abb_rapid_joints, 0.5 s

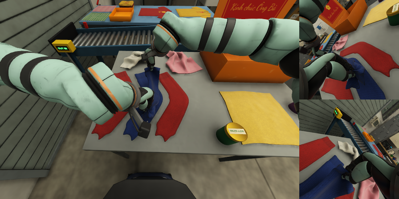R joints 118 46 -84 90 -124 70 -147, 641 -3 105, 0 0 -100, 91 41 0, 0, tips 14 27 105, 18 39 105, 4 36 104. L joints 112 54 -70 137 96 -96 110, 424 14 105, 0 0 -100, -86 51 0, 0, tips 14 -34 104, 18 -46 105, 4 -42 106. Torso joints 100. Base. Head 0 36. Camera 254 1 402, 57 0 -82, 0 -100 0
T_ROB_R: MoveAbsJ [117.6,46.0,-84.3,89.5,-124.3,70.3,-146.6], vmax, fine, tool0;
T_ROB_R: g_MoveTo 0.0;
T_ROB_R: Set_thumb [14.3,27.2,104.6];
T_ROB_R: Set_index [17.8,39.2,104.5];
T_ROB_R: Set_middle [3.8,36.4,104.4];
T_ROB_L: MoveAbsJ [111.6,54.2,-69.7,137.4,95.8,-96.4,110.5], vmax, fine, tool0;
T_ROB_L: g_MoveTo 0.0;
T_ROB_L: Set_thumb [13.6,-34.3,104.5];
T_ROB_L: Set_index [18.1,-45.9,105.1];
T_ROB_L: Set_middle [3.8,-42.0,105.8];
Set_torso [100.2];
Set_base [0.0,0.0,0.0];
Set_head [0.1,35.6];

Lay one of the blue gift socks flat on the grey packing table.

T_ROB_R: MoveAbsJ [117.9,44.8,-84.3,88.7,-124.6,70.4,-146.1], vmax, fine, tool0;
T_ROB_R: Set_thumb [18.2,67.6,81.3];
T_ROB_R: Set_index [13.6,14.3,88.1];
T_ROB_R: Set_middle [4.8,24.5,96.4];
T_ROB_L: MoveAbsJ [111.1,55.8,-69.3,138.1,96.2,-96.1,109.4], vmax, fine, tool0;
T_ROB_L: Set_thumb [18.7,-72.4,78.8];
T_ROB_L: Set_index [15.5,-20.9,90.5];
T_ROB_L: Set_middle [5.0,-27.1,95.8];
Set_base [-0.1,0.1,0.0];
